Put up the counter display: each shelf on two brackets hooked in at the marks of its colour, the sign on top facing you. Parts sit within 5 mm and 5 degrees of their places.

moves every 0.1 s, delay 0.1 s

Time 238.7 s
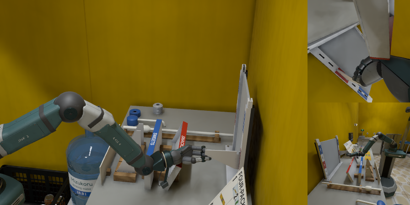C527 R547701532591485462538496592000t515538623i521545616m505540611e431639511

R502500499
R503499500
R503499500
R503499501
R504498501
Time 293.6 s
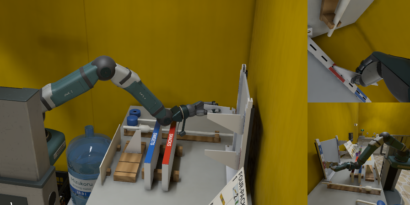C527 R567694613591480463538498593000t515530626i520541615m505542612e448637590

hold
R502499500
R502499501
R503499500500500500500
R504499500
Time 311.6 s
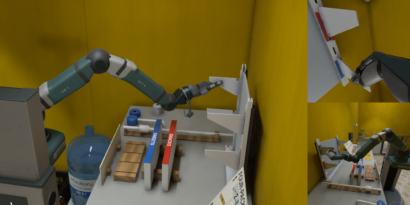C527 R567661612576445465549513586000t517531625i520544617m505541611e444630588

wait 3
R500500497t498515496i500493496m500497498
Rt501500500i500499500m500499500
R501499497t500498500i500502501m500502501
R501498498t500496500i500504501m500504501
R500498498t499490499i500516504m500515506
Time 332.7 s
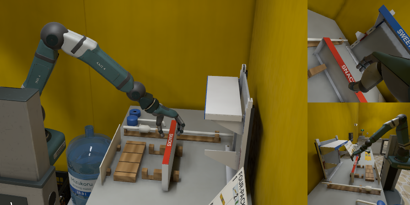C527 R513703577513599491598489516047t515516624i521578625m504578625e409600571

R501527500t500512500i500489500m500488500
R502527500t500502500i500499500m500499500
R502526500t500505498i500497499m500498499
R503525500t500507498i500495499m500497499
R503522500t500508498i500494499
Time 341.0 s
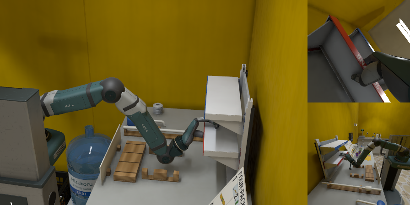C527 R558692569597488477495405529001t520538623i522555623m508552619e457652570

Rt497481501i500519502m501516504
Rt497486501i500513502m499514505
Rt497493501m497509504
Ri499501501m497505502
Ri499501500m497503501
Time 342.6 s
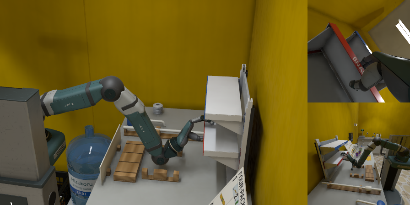C527 R552695570597489478496405530038t515520625i521573625m504573625e457650570

R478501503500500504500
R474498504499500506500
R469496505499500509500
R467495505499500510500
R469495504500499510500
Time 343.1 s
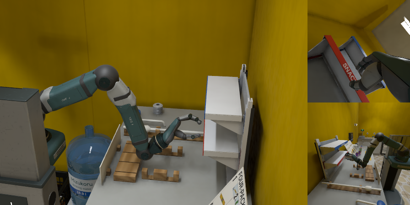C527 R538695572598500478507405531038t515520625i521573625m504573625e452640571

R477496503500499508500
R489498502
hold
hold
hold
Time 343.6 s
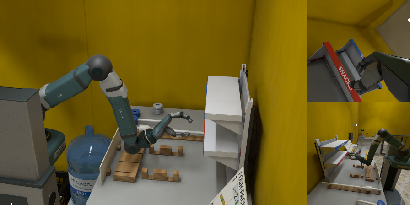C527 R531694573597509479515406531038t515520625i521573625m504573625e446630571

R500498500
R500496500e500496500
R500492500e500491500
R500487500e500487500
R500483500e500483500
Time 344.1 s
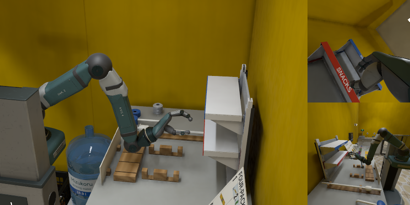C527 R531691573597509479515406531038t515520625i521573625m504573625e446628571

R500480500e500479500
R500476500e499476500
R500473500e497473500
R500473500e497474500
R500477500e499477500
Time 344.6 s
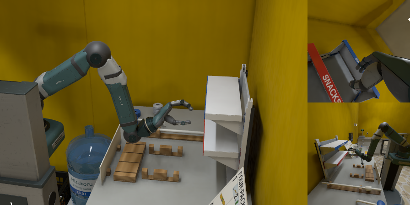C527 R531679573597509479515406531038t515520625i521573625m504573625e445617571

R500479500e500479500
R500481500e501480500
R499480500e500479500
R500480500e500480500
R500480500e500480500
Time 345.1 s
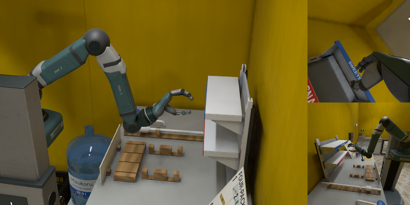C527 R530668573597509479515406531038t515520625i521573625m504573625e445606571

R500481499e501480500
R500479500e500479500
R500479500e500479500
R500478500e499478500
R500479500e500479500
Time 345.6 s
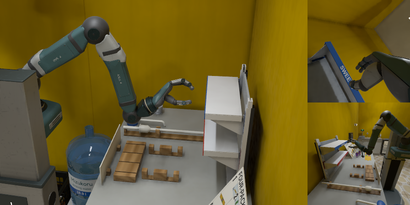C527 R531657573597509479515406531038t515520625i521573625m504573625e445595571

R500479500e500479500
R500481500e501480500
R500479500e500479500
R500478500e499478500
R499479500e500479500
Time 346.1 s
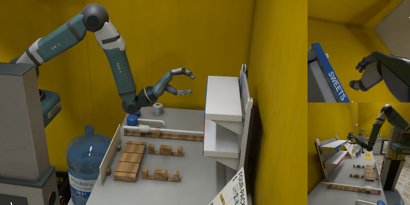C527 R531646573597509479515406531038t515520625i521573625m504573625e445584571

R499481500e501480500
R500479500e500479500
R501479500e500479500
R500479500e500479500
R500479500e500479500
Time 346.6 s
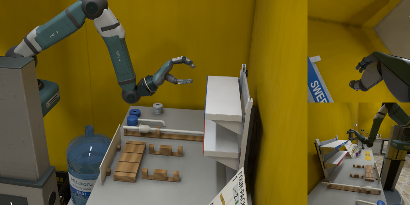C527 R531635573597509479515406531038t515520625i521573625m504573625e445573571

R500479500e500479500
R500479500e500479500
R500481500e501480500
R500484500e503483500
R500488500e503487500
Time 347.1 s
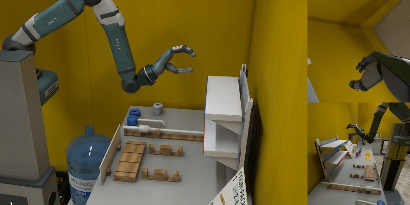C527 R531624573597509479515406531038t515520625i521573625m504573625e445562571

R500493500e502493500
hold
hold
R499500500500500501500
R495507500501500506500
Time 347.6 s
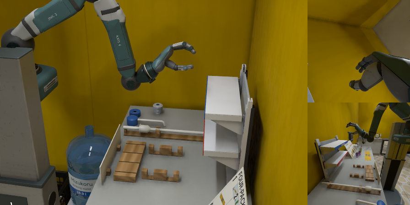C527 R531622573597509479515406531038t515520625i521573625m504573625e446559571

R491516501502499511500
R486526502503498517500
R482534503505498522500
R479541504506498526500
R477546504507498529500
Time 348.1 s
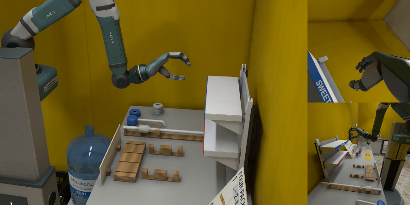C527 R524636574591537483540412527038t515520625i521573625m504573625e444555572

R476549504507499531500
R476550504507500532500
R476550504506501532500
R474551505506501531500
R468552506505501530500
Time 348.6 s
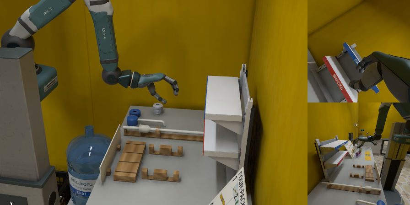C527 R510664577558581490581444519038t515520625i521573625m504573625e440550572

R462552506505502528500
R457550507504501525500
R453548508502500522500
R450546509501500519500
R448544509501500517500
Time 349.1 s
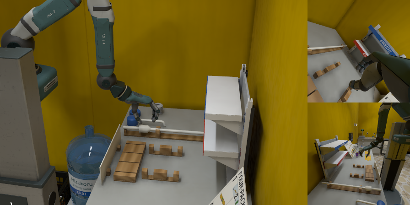C527 R486692580516599495598485515038t515520625i521573625m504573625e444555574

R448542508501499515500
R450539508501499513500
R453531508501500509500
R458523507502500505500
R466516506502500502500
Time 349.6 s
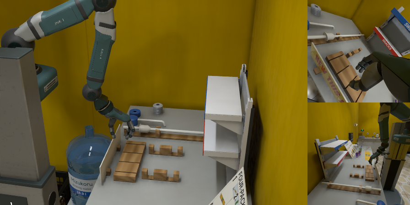C527 R460711584495600497599506515038t515520625i521573625m504573625e452569579

R475511504
R487505503
R495501501
hold
R500500500
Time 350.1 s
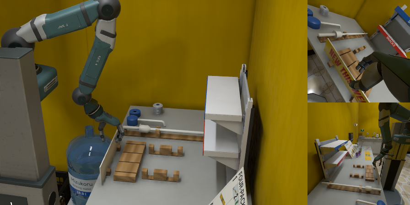C527 R451715586493600499599507516038t515520625i521573625m504573625e455577582

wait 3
R500508500500500500500t500511500i500489500m500489500
R500516500t500505499i500499500m500499500
R500521500t500504500i500498500m500497500
R501522500t500504500i500496500m500495500
R500522500t500503500i500496500m500495500
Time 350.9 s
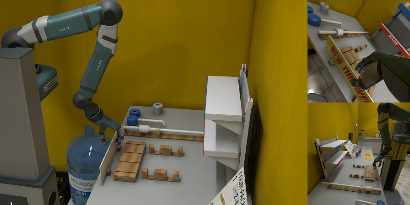C527 R451721586493600499599507516028t515526624i521570625m504569625e457583583

R499521500t500504500i500496500m500495500
R500519500i500499500m500499500
R500517500t500506498i500496499m500498499
R500510500t500501500i500499500m500499500
Rt500505498i500496499m500498499
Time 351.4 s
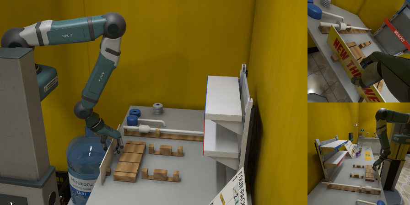C527 R451731586493600499599507516017t516531624i521564625m504563625e459595583

Rt500499500i500501500m500501500
Rt500504499i500497499m500499499
R500500500t499502501i500497500m499496500
Rt501510498i500493498m500493497
Rt501511497i500493498m500493497
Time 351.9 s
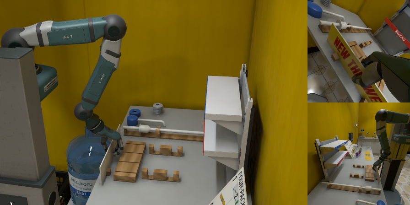C527 R451732586493600499599507516009t515536623i521560624m504560624e460596583

Rt502512496i500493498m501493497
Rt502513494i500493497m500494496
Rt501513494m500494496
Rm500494496
Ri500494498
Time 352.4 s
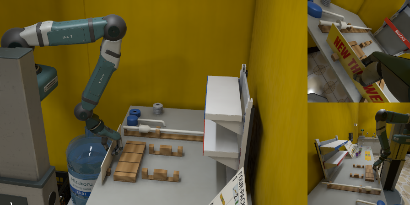C527 R451732586493600499599507515000t517542622i522558623m504553620e460596583

Rm501494496
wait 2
R500491500
R500482500
R503476499
R508474499
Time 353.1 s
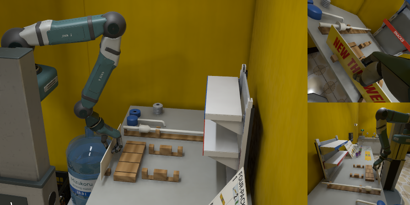C527 R451729586493600499599507516000t517542622i523558624m505553620e459592583

R521473497499500500500
R534473495498500500500
R545469494498500500500
R551465493498500500500
R553461492498500500500
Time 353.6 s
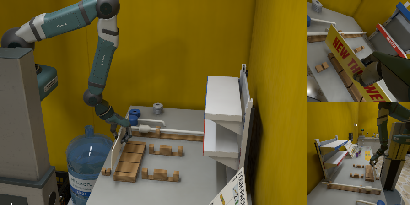C527 R464714584494600497599507515000t517542622i523558624m505553620e454573579

R553459491498500499500
R552457491498500499500
R550456492498500499500
R547453493499500497500
R543450493499500494500
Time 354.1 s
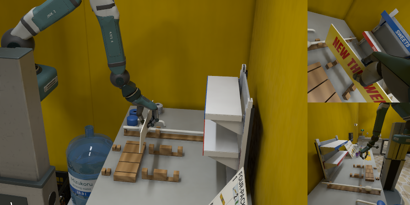C527 R492693580494600493599507515000t517542622i523558624m505553620e442553574

R538445494498499491500
R532443495498498489500
R526440496498498486500
R522438496497498484500
R519437496497498483500
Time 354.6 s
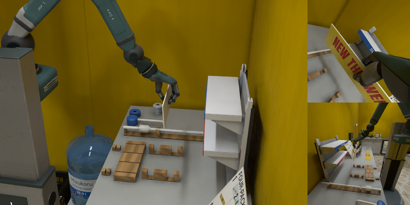C527 R511664577511599490598491517000t517542622i523558624m505553620e429540572

R519438496497498483500
R522440497497499483500
R528443496497499484500
R539452494498500486500
R550463492498501490500
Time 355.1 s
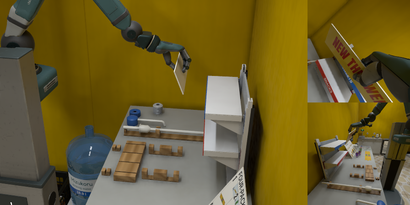C527 R524631575540590486590463521000t517542622i523558624m505553620e415531571

R559479491499501494500
R564489490
R561497490500502499500
R554501491
R544505493500501499500
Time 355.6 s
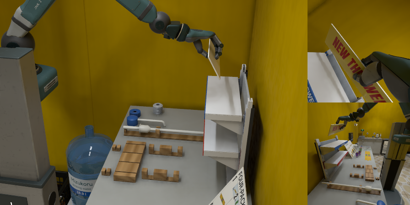C527 R554620570549586484587455520000t517541622i523558624m505553620e429540570

R536508495
R527509496
R520508497
R510505498
R503502499500500500500
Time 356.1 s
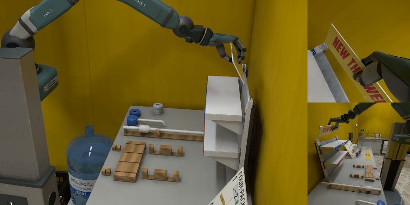C527 R572623568549586483587454519000t517541622i523558624m505553620e442553569

hold
hold
hold
hold
hold
R500500500501500501500
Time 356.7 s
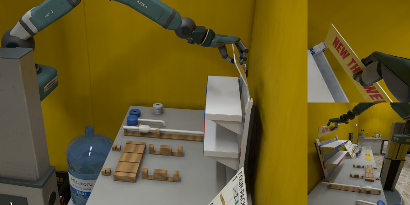C527 R573624567549586483587454519000t517541622i523558624m505553620e443554569

R501501500
R501502500502501502500
R501503500502501503500
R502502499502501503500
R502502499502501503500
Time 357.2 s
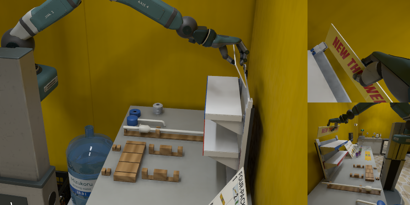C527 R573625568546588485589457517000t517541622i523558624m505553620e443554569

R501502500502501502500
R501502500
R500501500501500501500
hold
R500499500500500500500
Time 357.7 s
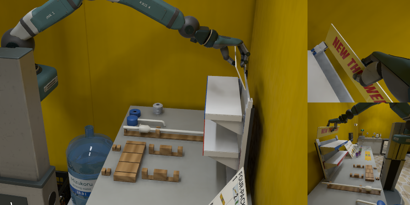C527 R574626567542590486590459515000t517541622i523558624m505553620e444556568

hold
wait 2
R502502500
R504505500
R504507500
R503507500
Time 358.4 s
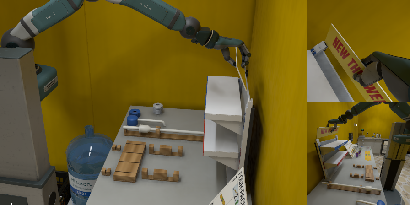C527 R575627567543589486590459515000t517541622i523558624m505553620e445557568

R503506500
R503506499
R503506499
R502506500
R502505500
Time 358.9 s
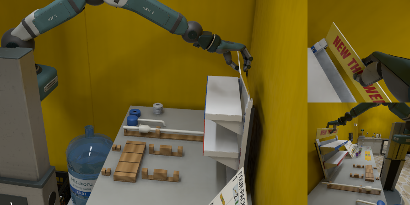C527 R577630567543589486590459515000t517542621i523558624m505553620e447560568

R502503500
R502503500
R503503499500500501500
R504502499500500503500
R504501500499500504500
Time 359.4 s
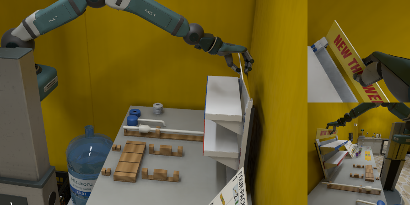C527 R578632567542590486591460515000t517542621i523558624m505553620e449562568

R505503500499499505500
R506504499499499506500
R507507499499500509500
R507510499500500512500
R507510499500500512500
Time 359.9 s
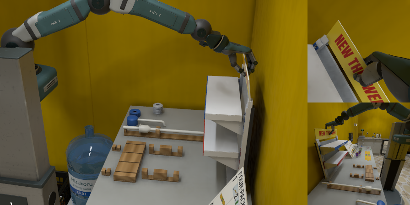C527 R580634567530594486595472516000t517542621i523558624m505553620e452568568

R505509500500500509500i499495498
R502504500500500505500
hold
Rt500510496m500494497
R501501500
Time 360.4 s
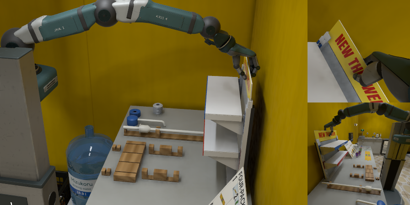C527 R582637567519597486597483516000t517542621i522558623m505553620e456578568

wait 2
Rt500508497i500496499m500495498
Rt500503499i500499499m500498499
Rt500499500i500501500m500501500
Rt500497500i500503500m500503500
Rt500498500i500502500
hold
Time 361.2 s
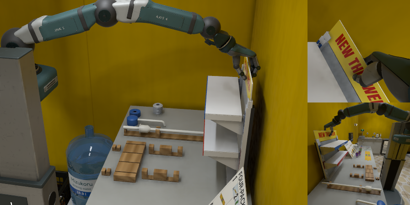C527 R582637567519597486597483516003t517539622i523560624m505556621e456578568

Rt500497500
R499499500t499494502i499501501m500504502
R498499500t499493502i499502501m499505503
R498498500t499494502i499502501m499506503
R498495500t499496501i499502501m499504502
R499488500
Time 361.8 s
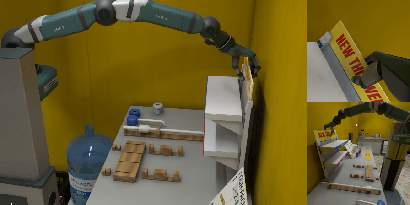C527 R581637567519597486597483516014t516532623i522562624m505561624e456577568

R499481500t500498501
R498475501
R496472501t500499500
R489471502500500499500
R480472503500500497500
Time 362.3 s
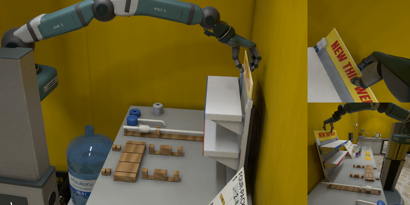C527 R580627567519597486597483516019t515529625i521564625m504564625e454573568

R465478505500500495500
R453486507500499494500
R449491508500499494500
R451493507500499494500
R461495506500499496500
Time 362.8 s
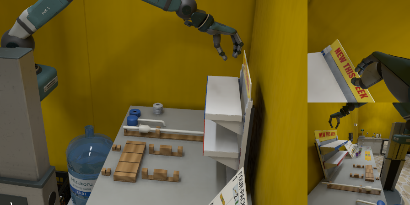C527 R562616569529595486595473517019t515529624i521564625m504564625e436546569

R471497505500499497500
R484499503
hold
hold
hold
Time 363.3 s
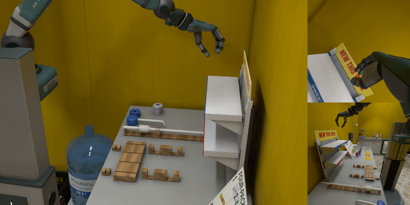C527 R549614571535593486593468518019t515529624i521564625m504564625e425537570

hold
hold
hold
hold
hold
